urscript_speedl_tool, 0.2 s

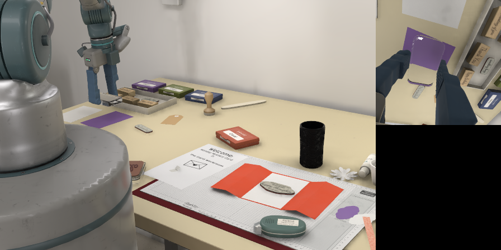R -245 440 1480, 6 100 7, 64 -9 77, 54. Camera 511, -2 35 94, 100 5 0

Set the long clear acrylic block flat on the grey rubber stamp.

speedl(in_tool([-0.104, -0.001, -0.146, 0.00, 0.00, 0.00]), a=5)
rq_move(130)
